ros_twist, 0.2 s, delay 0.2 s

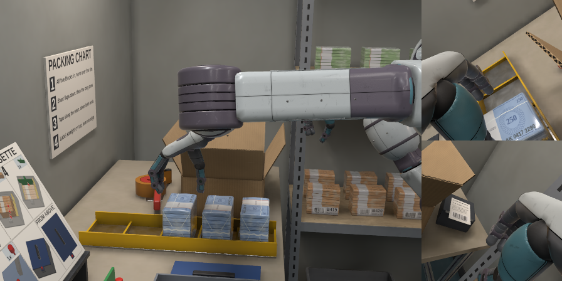R 439 -552 206, 20 -12 -97, 85 -47 24, 40, tips 21 28 153, 30 88 155, 6 88 154. L 701 29 163, -1 0 -100, -96 -28 1, 91, tips 21 -2 154, 29 -113 155, 6 -113 154. Base. Camera 107 1297 660, 36 -90 -25, -93 -37 1

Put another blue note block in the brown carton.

right_twist: {linear: {x: 0.000, y: 0.000, z: 0.000}, angular: {x: 0.00, y: 0.00, z: 0.00}}
right_gripper: {position: 0.040}
right_thumb: {thumb_x: 0.000, thumb_y: 0.000, thumb_z: 0.000}
right_index: {index_x: 0.000, index_y: 0.000, index_z: 0.000}
right_middle: {middle_x: 0.000, middle_y: 0.000, middle_z: 0.000}
left_twist: {linear: {x: -0.002, y: 0.002, z: -0.023}, angular: {x: 0.00, y: 0.00, z: 0.00}}
left_gripper: {position: 0.091}
left_thumb: {thumb_x: 0.000, thumb_y: 0.000, thumb_z: 0.000}
left_index: {index_x: 0.000, index_y: 0.000, index_z: 0.000}
left_middle: {middle_x: 0.000, middle_y: 0.000, middle_z: 0.000}
cmd_vel: {linear: {x: 0.000, y: 0.000}, angular: {z: 0.00}}
